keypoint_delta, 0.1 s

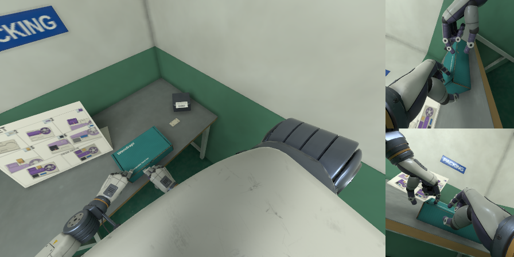R -210 639 167, -72 58 39, -39 -80 46, 14, tips 15 26 124, 15 68 125, 6 43 74, -10 41 66, -22 39 59. L -311 652 153, -16 84 52, -52 37 -77, 37, tips 15 -12 124, 15 -84 125, 7 -44 74, -10 -41 66, -22 -39 59. Base. Camera 1518, 0 83 55, 100 0 0

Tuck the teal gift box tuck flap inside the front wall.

R502498497502504498498496502t500500500i500499500m500500499r500500500l500500500 L501506500502498501498502494t500500500i501505500m500500500r500500500l500500500 B500500500
